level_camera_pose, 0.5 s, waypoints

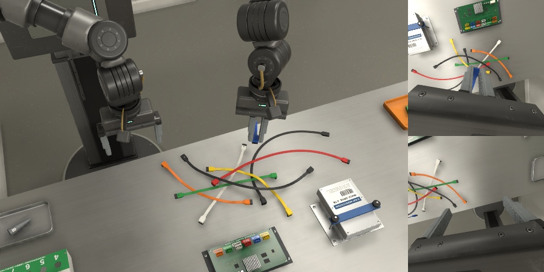R -168 808 618, 0 100 0, -96 0 -29, 110. L 122 787 623, -5 98 -19, -99 -3 11, 13. Camera 1047, 0 78 62, 100 0 0
R458702404500600500404500471110 L531697406495598481401497511013

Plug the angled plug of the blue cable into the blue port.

R458702405 L530720381506598480406499467000
